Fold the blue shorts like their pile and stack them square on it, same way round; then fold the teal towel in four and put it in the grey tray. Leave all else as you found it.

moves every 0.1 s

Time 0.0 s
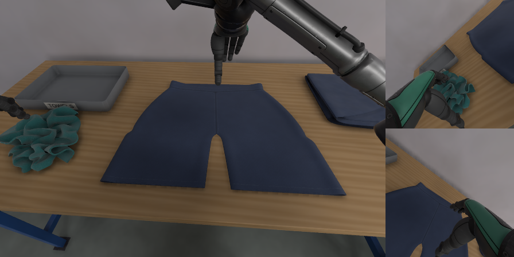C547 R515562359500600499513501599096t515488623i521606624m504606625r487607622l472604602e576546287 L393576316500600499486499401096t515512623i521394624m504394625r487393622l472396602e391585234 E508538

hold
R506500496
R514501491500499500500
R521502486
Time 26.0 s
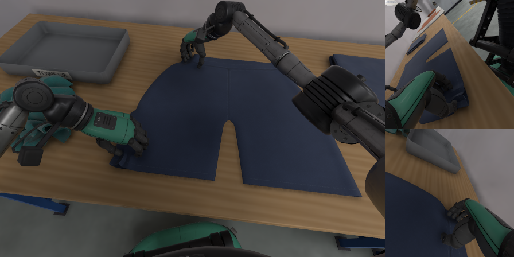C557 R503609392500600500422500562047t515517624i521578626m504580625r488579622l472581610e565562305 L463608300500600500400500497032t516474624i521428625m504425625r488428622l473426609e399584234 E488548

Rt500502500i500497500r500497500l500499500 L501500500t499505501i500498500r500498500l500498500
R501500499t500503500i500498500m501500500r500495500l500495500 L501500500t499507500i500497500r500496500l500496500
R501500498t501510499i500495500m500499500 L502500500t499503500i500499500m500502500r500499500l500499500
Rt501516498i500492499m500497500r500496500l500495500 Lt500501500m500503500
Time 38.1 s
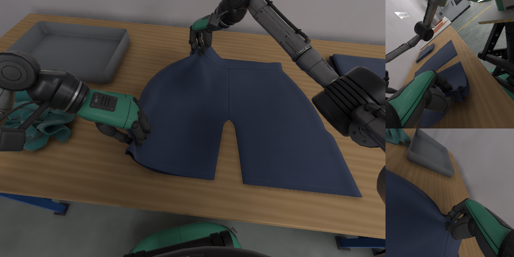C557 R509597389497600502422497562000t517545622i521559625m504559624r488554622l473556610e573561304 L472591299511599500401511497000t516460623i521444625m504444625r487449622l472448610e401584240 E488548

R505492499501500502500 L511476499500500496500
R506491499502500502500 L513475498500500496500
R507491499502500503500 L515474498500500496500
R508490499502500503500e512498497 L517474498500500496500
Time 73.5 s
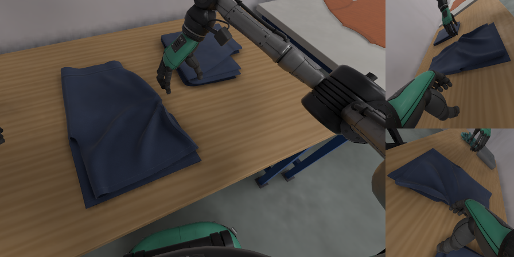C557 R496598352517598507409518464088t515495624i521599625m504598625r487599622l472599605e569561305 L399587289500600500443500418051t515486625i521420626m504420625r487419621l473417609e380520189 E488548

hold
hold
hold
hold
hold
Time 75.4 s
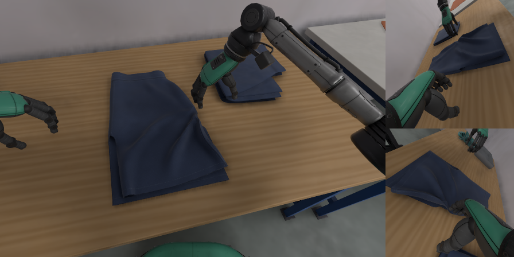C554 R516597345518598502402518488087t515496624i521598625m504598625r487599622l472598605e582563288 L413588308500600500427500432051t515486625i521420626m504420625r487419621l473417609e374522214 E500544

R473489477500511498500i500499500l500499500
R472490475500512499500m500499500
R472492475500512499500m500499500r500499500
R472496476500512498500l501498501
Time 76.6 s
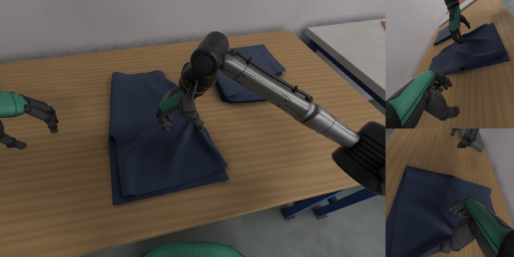C554 R494601322523597493407524527083t515498624i521596625m504596625r487597622l472598606e578570286 L413588308500600500427500432051t515486625i521420626m504420625r487419621l473417609e374522214 E500544

R511519496
R513512495
R516504494
R517500494
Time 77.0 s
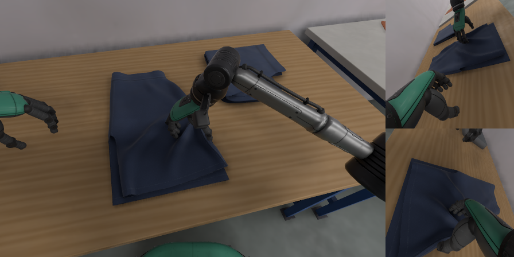C554 R500605320523597494407524527083t515498624i521596625m504596625r487597622l472598606e583572282 L413588308500600500427500432051t515486625i521420626m504420625r487419621l473417609e374522214 E500544

R517500495
R517500495
R517500495
R517500495
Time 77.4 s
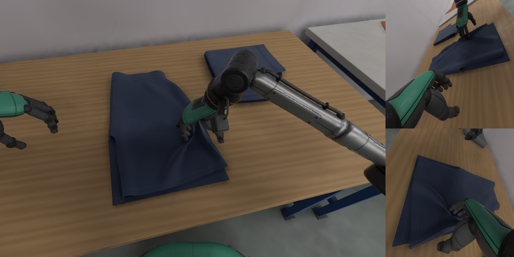C554 R507605318523597494407524527083t515498624i521596625m504596625r487597622l472598606e590572278 L413588308500600500427500432051t515486625i521420626m504420625r487419621l473417609e374522214 E500544

R517500494e516495493
R517500494
R517500495
R517500495
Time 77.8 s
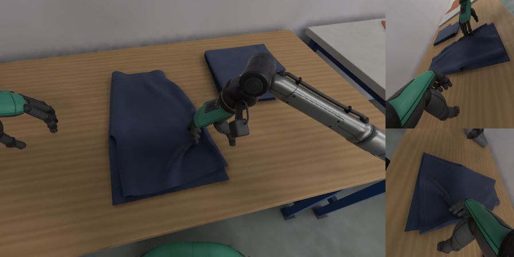C554 R513605316523597494407524527083t515498624i521596625m504596625r487597622l472598606e597570274 L413588308500600500427500432051t515486625i521420626m504420625r487419621l473417609e374521213 E500544

R517500494
R517499494
R517500494
R517500495
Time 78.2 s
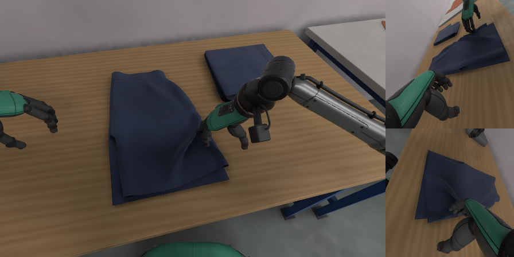C554 R522605313523597494407524527083t515498624i521596625m504596625r487597622l472598606e603569270 L413588308500600500427500432051t515486625i521420626m504420625r487419621l473417609e374521213 E500544

R517500495
R517500494
R517498495
R517492496501503502500
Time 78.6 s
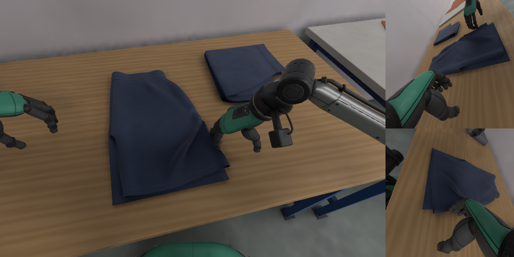C554 R529604311522597494407523528083t515498624i521596625m504596625r487597622l472598606e609566264 L413588308500600500427500432051t515486625i521420626m504420625r487419621l473417609e374521213 E500544

R517486496502506505500
R517483496503508507500
R517483497503508507500
R517483497502507507500
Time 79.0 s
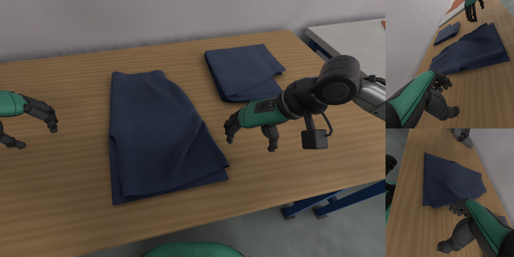C554 R535598310513599496409514538083t515498624i521596625m504596625r487597622l472598606e618560255 L413588308500600500427500432051t515486625i521420626m504420625r487419621l473417609e374521213 E500544

R516485497502507507500
R510491498
hold
R500499501
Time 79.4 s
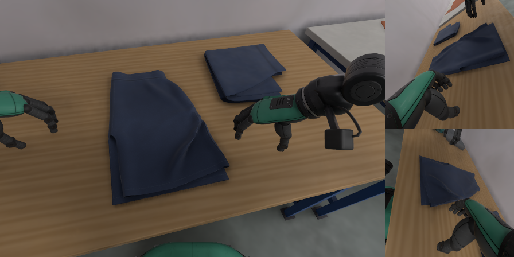C554 R539594310507600497411507544083t515498624i521596625m504596625r487597622l472598606e623554249 L413588308500600500427500432051t515486625i521420626m504420625r487419621l473417609e374521214 E500544

hold
hold
hold
R493500496500504500500i500499500m500499500r500499500l500499501
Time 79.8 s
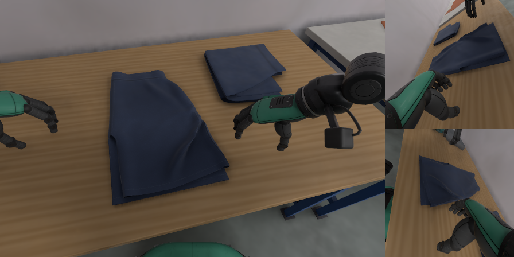C554 R539594310507600497411507544083t515498624i521596625m504596625r487597622l472598606e623554249 L413588308500600500427500432051t515486625i521420626m504420625r487419621l473417609e374521213 E500544

R484500492499508500500t500502500i500499500m500499500r500498500l500501500
R479500490499510499500t500501500i500499500m500498500l500498501
R477501490499511498500t500502500i500498500m500498500r500498500l500498501
R476503489498513498500t500505501i500497500
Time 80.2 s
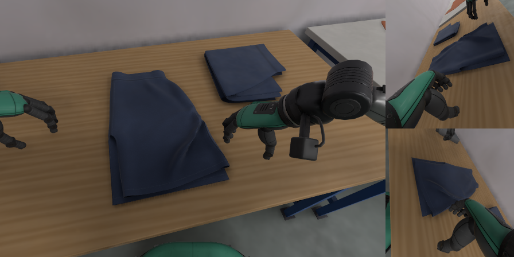C554 R531594306508600494418510556080t515499624i521595625m504594625r487595622l472596607e619559253 L413588308500600500427500432051t515486625i521420626m504420625r487419621l473417609e374521213 E500544

R477504490498514498500t500502500m500498500r500498500
R479505491499514498500t500505500l500499501
R480506492499514498500t500500499i500499500m500498500r500498500l500498501
R483507493498514498500t500504500i500497500
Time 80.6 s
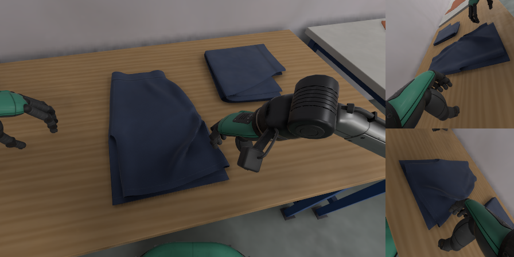C554 R521597301509599489434514573074t515504624i521592625m504592625r487593622l472594608e612567260 L413588308500600500427500432051t515486625i521420626m504420625r487419621l473417609e374521213 E500544

R486508495498512498500t500499500i500499500r500498500
R490508496499510499500m500499500r500499500
R493507498500508499500
R496508498500505499500
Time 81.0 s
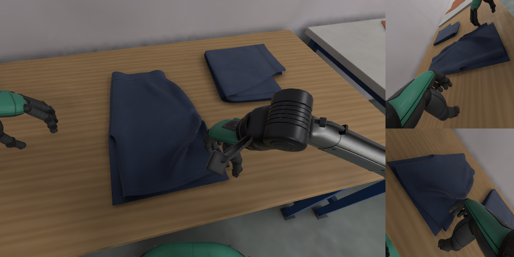C554 R517600300509599486444517581073t515503624i521591625m504591625r487591622l472593608e606572263 L413588308500600500427500432051t515486625i521420626m504420625r487419621l473417609e374521213 E500544

R499509499
R500510500
R501510500
R501510500
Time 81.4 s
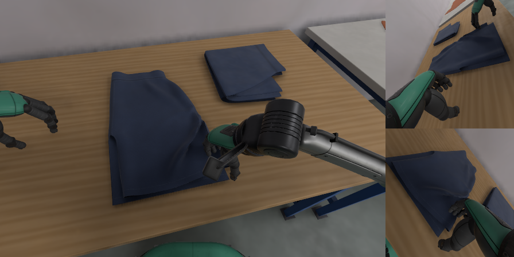C554 R517605299510599486446517582073t515503624i521591625m504591625r487591622l472593608e606573262 L413588308500600500427500432051t515486625i521420626m504420625r487419621l473417609e374521213 E500544

R500508500
R500505500
hold
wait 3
R500501500
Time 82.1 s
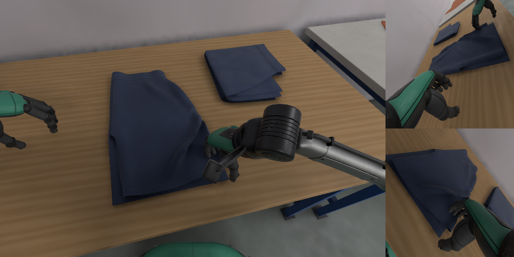C554 R517607300510599486445517582073t515503624i521591625m504591625r487591622l472593608e606574261 L413588308500600500427500432051t515486625i521420626m504420625r487419621l473417609e374521213 E500544

hold
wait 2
R500500500
R500501500
hold
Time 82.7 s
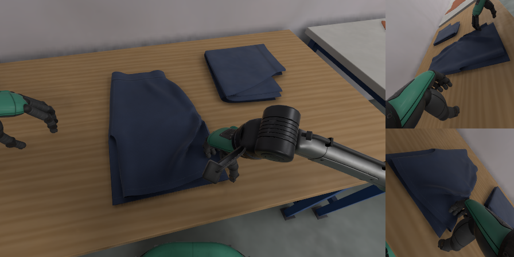C554 R517607300510599486445517582073t515503624i521591625m504591625r487591622l472593608e606574261 L413588308500600500427500432051t515486625i521420626m504420625r487419621l473417609e374521213 E500544

hold
hold
R500500497
R500500495
R499500494
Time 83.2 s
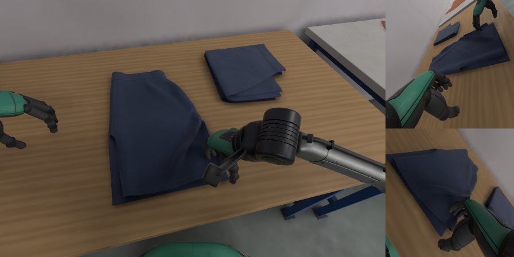C554 R517607299510599486445517582073t515503624i521591625m504591625r487591622l472593608e606574261 L413588308500600500427500432051t515486625i521420626m504420625r487419621l473417609e374521213 E500544

R499499493
R499499491
R499500491
R499500491
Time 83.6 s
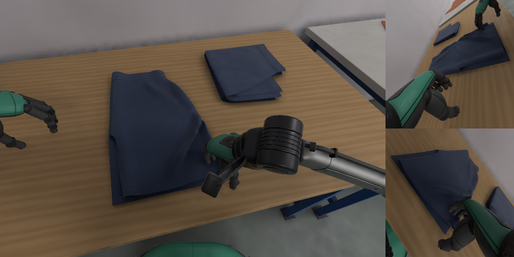C554 R517607295510599486446517582073t515503624i521591625m504591625r487591622l472593608e606574260 L413588308500600500427500432051t515486625i521420626m504420625r487419621l473417609e374521213 E500544

R499500491499500500500
R499500491e501498500
R499500492
R499500495
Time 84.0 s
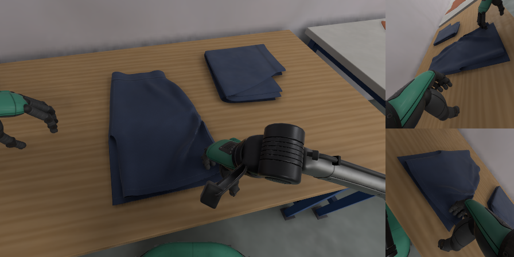C554 R516607291510598486446517582073t515503624i521591625m504591625r487591622l472593608e607574260 L413588308500600500427500432051t515486625i521420626m504420625r487419621l473417609e374521213 E500544

hold
R499500499
hold
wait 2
R499495502 L506499503500497500500t500501500i500499500m500499500r501499500
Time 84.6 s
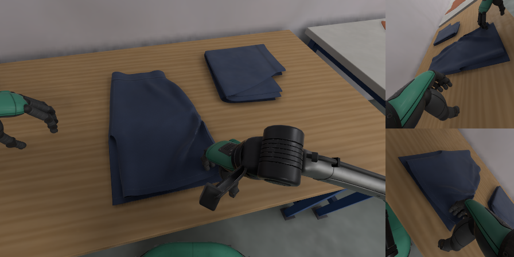C554 R516607291510598485446518582073t515503624i521591625m504591625r487591622l472593608e606575259 L413588308500600500427500432051t515486625i521420626m504420625r487419621l473417609e374522214 E500544

R498489505501501500500 L513499506500493500500t500502500i500498500m500498500r501498500l500498500
R497485507501502501500 L517499508501490500500
R498484508502502501500 L518499509501489500500t500502500i500498500m500498500r500498500l500498500
R498484508502502501500 L520499510501488499500t500502500i500498500
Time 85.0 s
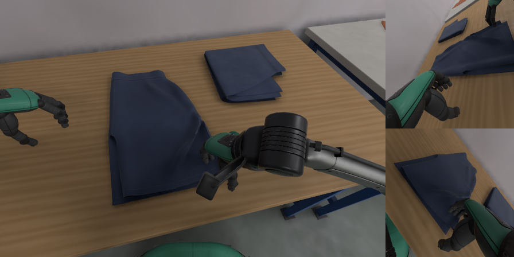C554 R515602294508599487447516583073t515503624i521591625m504591625r487591622l472593608e605574262 L419588311500600501437500423055t515488625i521418626m504418625r488418621l472415609e373522216 E500544

R497485509502502501500t500499500m500501500r500501500 L521501510500487499500t500503500i500497500m500498500r500497500l500498500
R496486512502502501500 L521502511500486500500m500498500
R495487515503502501500i500501500l500501500 L521503511501485500500t500503500i500498500m500497500r500497500l500498500
R494489519503503502500t500499500 L522504511501484499500i500498500l500498500
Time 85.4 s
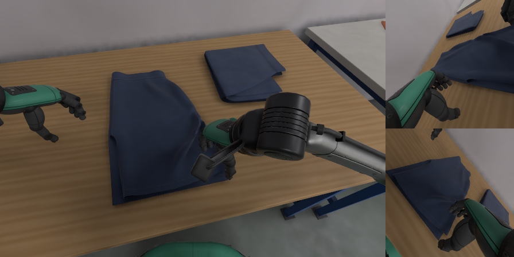C554 R513596299507599490449512585074t515503624i521591625m504592625r487592622l472593608e602574267 L428589316500600501454501411060t514491625i521415626m504415625r488415621l472413609e372525223 E500544

R494492521503503502500 L521504511501484499500t501503500i500497500m500497500r500497500l500497500
R493495523503503501500 L520506510501484500500
R493497525502502501500t500499500r500501500 L518507510501483500500t500503500i500497500m500497500r500497500l500498499
R492500527502502502500 L517509510501483500500
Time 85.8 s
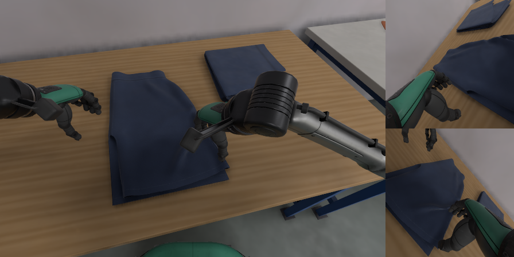C554 R510593309504600493453508588075t515502624i521592625m504592625r487592622l472593608e597574271 L437591320500600502477502403066t515494625i521412626m504412625r488412621l473411609e372533233 E500544

R492503528503503502500i500501500m500501500l500502499 L515510509500484500500t500503500i500497500m500497500r500497500l500496499
R492506529503503501500 L514511508500484500500
R491507530503502501500 L512511507501484500500t500503500i500498500m500497500r500498500l500495498
R491509531503502502500 L511511506501485500500
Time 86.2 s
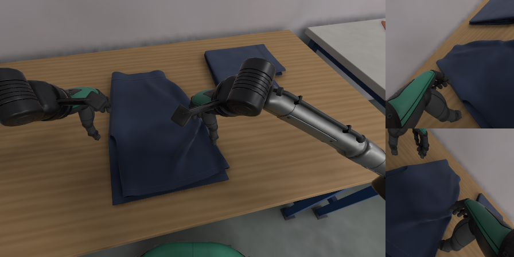C554 R506596322502600497456504590077t515501624i521593625m504593625r487593622l473592608e592575274 L442596324500600503502503400072t515496625i521410626m504409625r488409621l473408608e375544245 E500544

R492511530503502502500t500499500r500501500e490500506 L510512505501487500500t500503500i500498500m500498500r500498500l500498499
R492512529503502501500e490500506 L508512505501488500500
R492513528502502501500e489501506 L506511504500489500500i500498500m500498500r500498500l500499500
R493512525502502501500 L505510503500490500500m500499500
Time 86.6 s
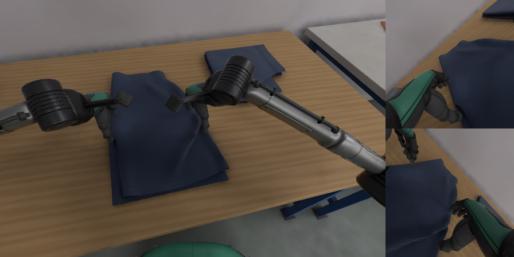C554 R502601335500600499459501591077t514501624i521593625m504593625r487594622l473592608e587575277 L446601326499600503521503402077t515499625i521408626m504407625r488407621l472406607e379552252 E500544

R494511521502502501500 L504509503500492500500l500499500
R497509512 L502508502500495500500e504504507
R499507503 L501507500
R500507499 L500506499
